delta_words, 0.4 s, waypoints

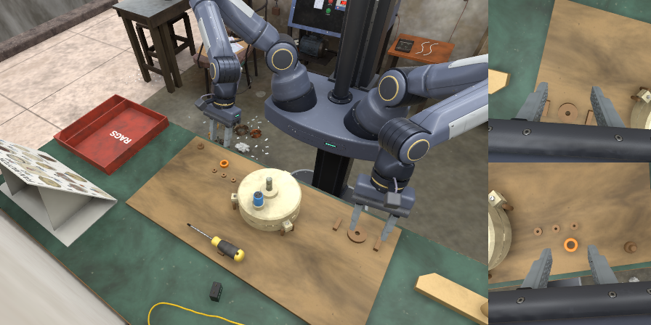R -121 675 701, -18 96 -22, -79 0 62, 46. L 237 629 343, -14 95 -29, -91 -1 42, 56. Base. Camera 1673, -5 75 66, 100 7 0

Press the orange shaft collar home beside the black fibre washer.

R down 75 away 2 tipaway 0 L right 0 B500500500
